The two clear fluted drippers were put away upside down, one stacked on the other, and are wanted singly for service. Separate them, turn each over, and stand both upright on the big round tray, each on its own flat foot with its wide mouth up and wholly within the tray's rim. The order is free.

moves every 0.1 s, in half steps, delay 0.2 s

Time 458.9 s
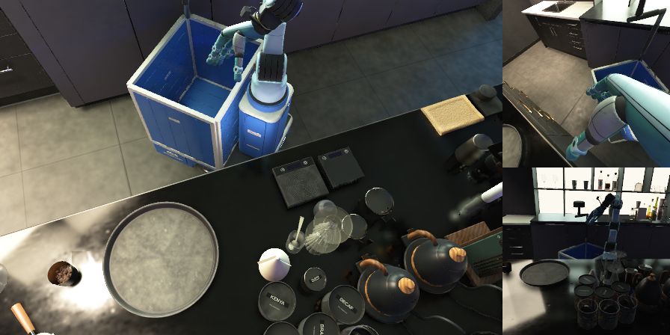C564 R484710436469576443440530574114t518487647i525624648m505625649r485625645l467623622e533681554

hold
Rt500498500i500503499m500501500
Rt500490496i500512494m500507496r500503498l500501499
Rt499481490i500519489m500514491r500512493l499507496
Rt500476483i500523483m500523484r500522485l498516488
Rt501480483i500519482m500521483r500523483l498521483
R500500500t500488488i500511488m500511489r500513488l498518483
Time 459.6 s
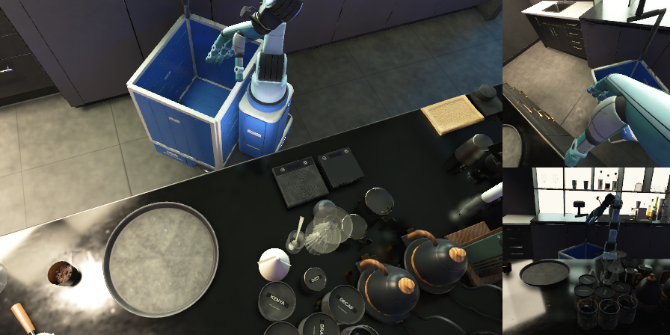C564 R484710436469576443440530574114t517472640i525639641m505636642r485634640l466626621e533681554

Ri500505494m500507493r500507493
Rr500505495l499505494
Rl499504495
hold
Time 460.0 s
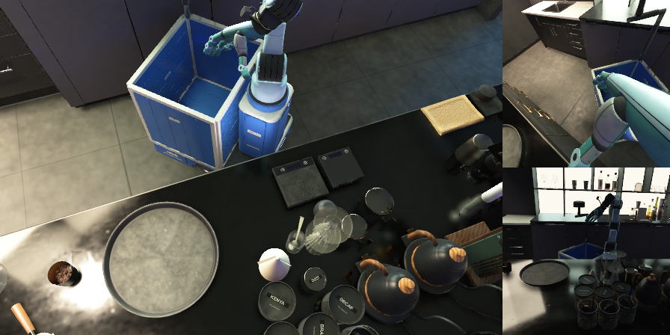C564 R484710436469576443440530574114t518456625i525654626m505653627r485653624l464647602e533681554

R498496492499500502500
R497492480495498504500
R494486465492494507500
R492480451489492512500
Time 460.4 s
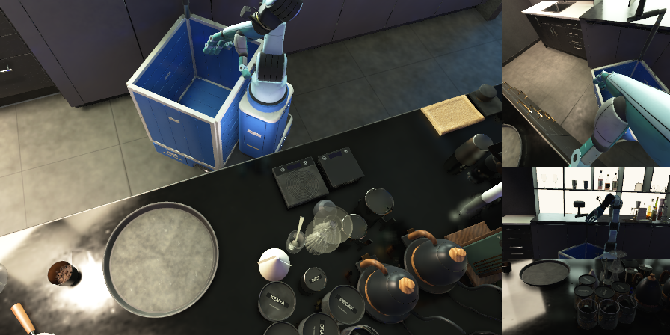C564 R484709435468576443439530574114t518456625i525654625m505655626r485656621l463650598e532681553

R492472434485490515500
R495466420481488519500
R497458403477484522500
R503450388475480525500
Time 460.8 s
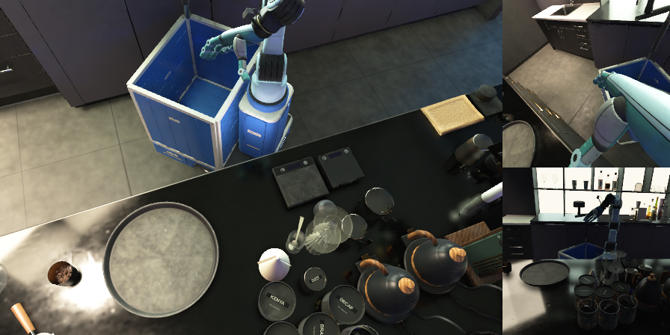C564 R483705426466569436434531568114t518456625i525654625m505655626r485656621l463650598e531680548

R513442373472474526500
R526436362470470527500
R541430350466466530500
R560428340464460529500e494484438
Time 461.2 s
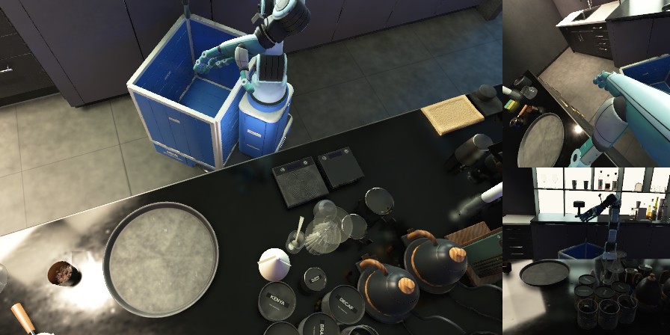C564 R484696405466554423421529555114t518456625i525654625m505655626r485656621l463650598e530678539

R582426333463454530500
R607426328462448529500
R635430327464442529500
R664436333467436528500
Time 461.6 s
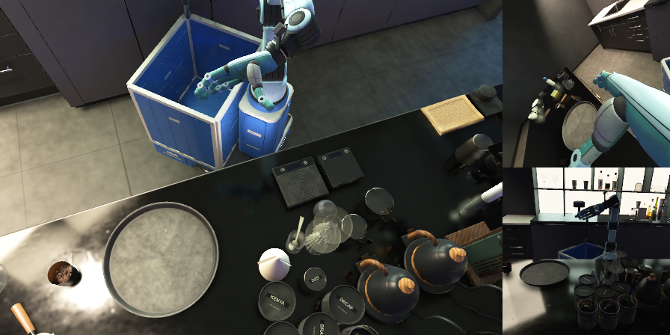C564 R496682375479532408407522529114t518456625i525654625m505655626r485656621l463650598e529676526

R688444342471430530500
R706448360474426536500
R710452385479424543500e516498427
R699458416483428552500
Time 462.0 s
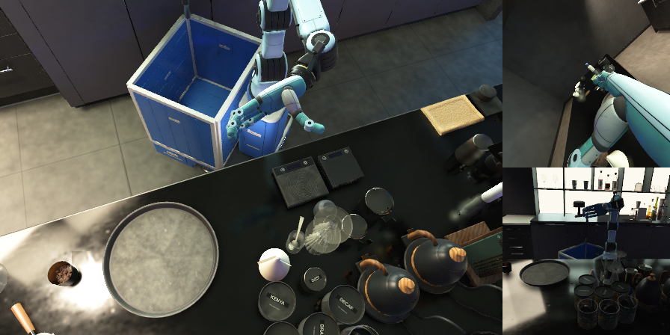C564 R526670345512514402401506488114t518456625i525654625m505655626r485656621l463650598e531676511

R679468441486436560500
R664480460489442567500
R650496473492446570500
R636514482495450572500
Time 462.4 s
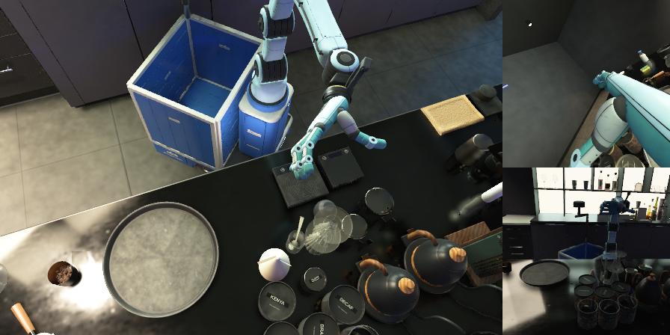C564 R562663331547516413417473451114t518456625i525654625m505655626r485656621l463650598e534676500

R624530489498452576500
R608546494502456578500
R591556499504462577500
R572568500507466576500
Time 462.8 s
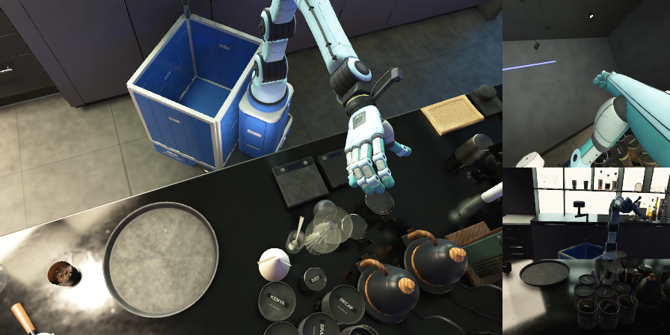C564 R586667328558539429456442432114t518456625i525654625m505655626r485656621l463650598e536678493

R555578500509470577500
R534584500510472575500
R515586501512476575500
R498584499513482573500
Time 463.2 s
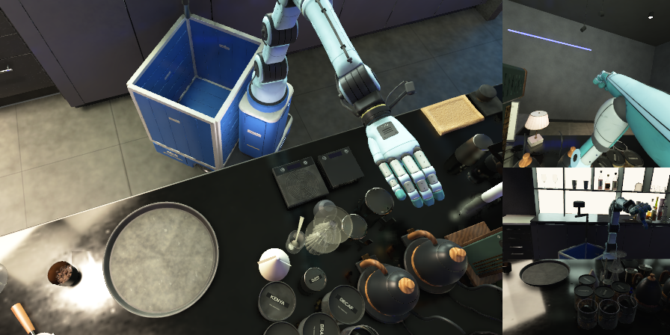C564 R598681329546567442501434425114t518456625i525654625m505655626r485656621l463650598e539679486

R483580498513486570500
R470572497513490566500
R459564496513492561500
R452554497514496559500
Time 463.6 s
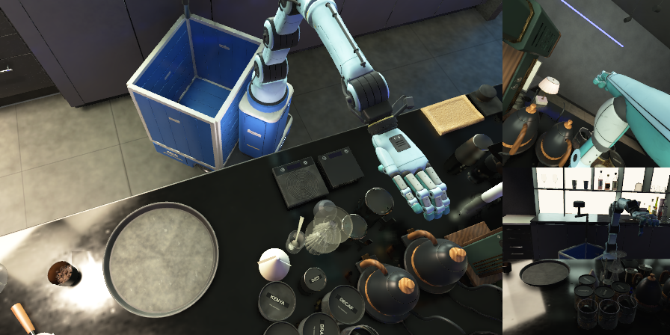C564 R597697329518586452536449422114t518456625i525654625m505655626r485656621l463650598e541680481

R447546497513498557500
R446538496511500551500
R446528499510502546500
R449522498510504541500
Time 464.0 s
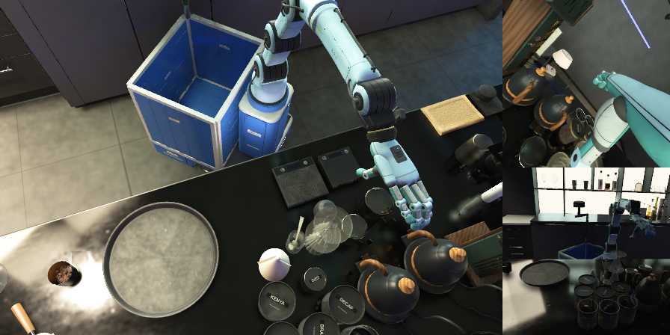C564 R587707329487590459553471420114t518456625i525654625m505655626r485656621l463650598e543682476

R453516500507504538500
R457510500507504533500
R464506499506504528500
R470504500505504521500
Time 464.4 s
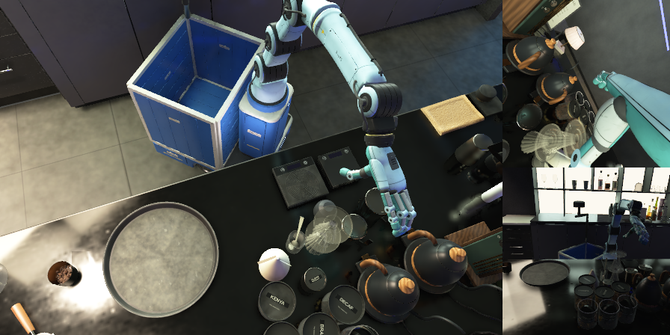C564 R576711328464586464557489418114t518456625i525654625m505655626r485656621l463650598e544683474

R478504499503502515500
R484500500503502511500
R491500500
hold
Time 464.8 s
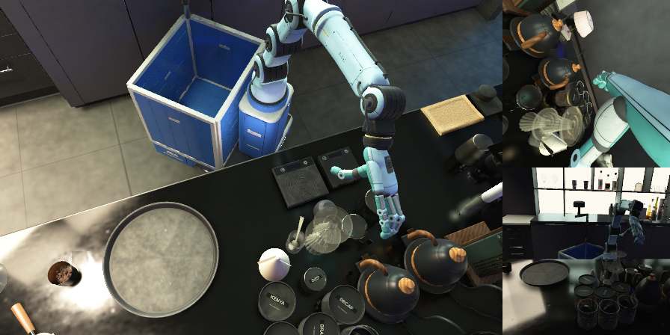C564 R571712328453582467556498417114t518456625i525654625m505655626r485656621l463650598e545684472

R499500502499500502500
hold
hold
R500498500
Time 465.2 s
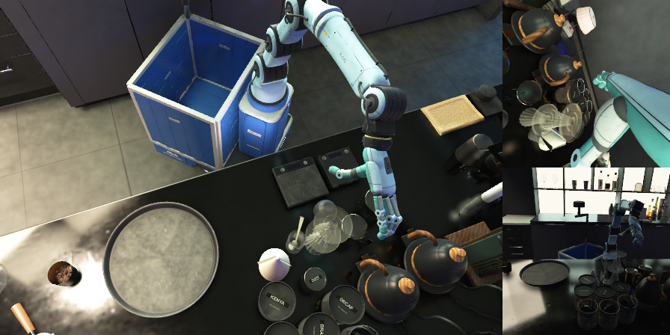C564 R570712328451581468555500417114t518456625i525654625m505655626r485656621l463650598e545684472

hold
R498502499t500502502i500498502m500498502r500498502l501498503
R488516489t500506504i500495505m500494505r500494505l502495506
R476534481t500508508i500492508m500491508r500491508l502493509
R463554471t500511509i500490509m500490509r500490509l502492509
R458564469t500511509i500489509m500490509r500490509l502491509
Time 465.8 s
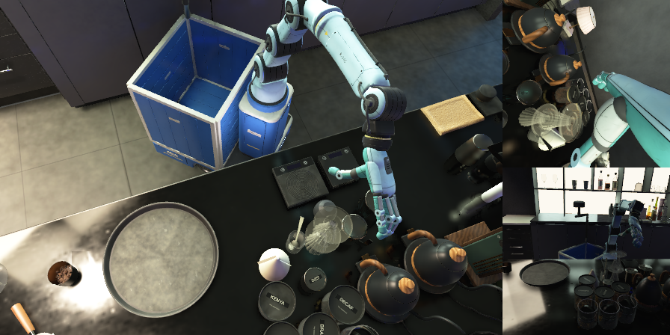C564 R569713328451581467555500417114t517460628i525651629m505651630r485651625l464646603e544684471

R459564471t501511507i500489508m500490508r500490508l501490509
R466554475i500489508m500489508r500489508l500494505
R474544481i500495504m500495504r500495504l500495504
R480530487t500502501i500496502m500496502r500496503l500496503
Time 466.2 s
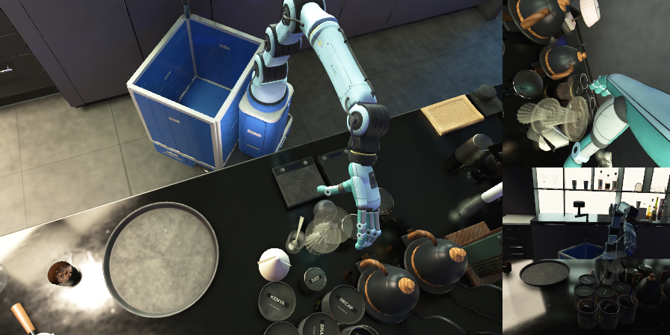C564 R562724322451581468555500417114t518474639i525637641m505638641r485638637l466634614e542685469

R489516494t500503502i500498501m500498501
Ri500497501m500498501
Rt500506501i500493503m500496501
Rt500497498i501500500m500499500
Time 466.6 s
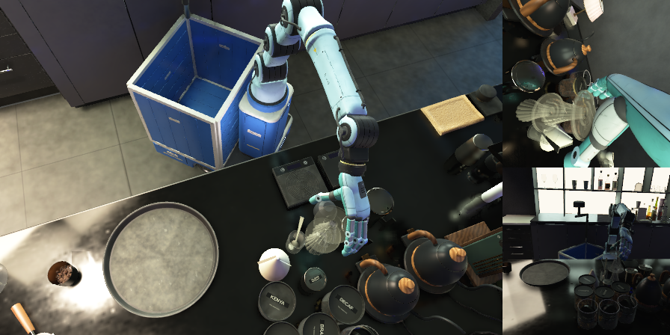C564 R559729320451581467555500417114t518478642i525632644m505632645r485633641l466630618e542686468

R500500500t500499500i500501500
Rt500507502i500498500m500499500r500496502l500496503
Rt500502502i500498502m500498502l500497502
Rt500502503i500495503m500495504r500494503l500494504
